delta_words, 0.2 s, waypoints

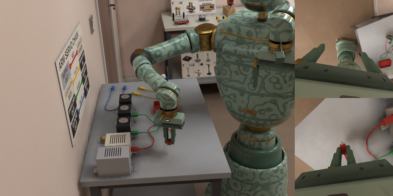R 41 766 1080, 0 100 0, -95 0 32, 15. L 369 481 935, 0 100 0, -84 0 54, 110. Base. Camera 829, -3 47 88, 100 6 0

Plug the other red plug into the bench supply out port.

R left 22 up 3 near 21 cw 18 close 15 L right 0 B500500500
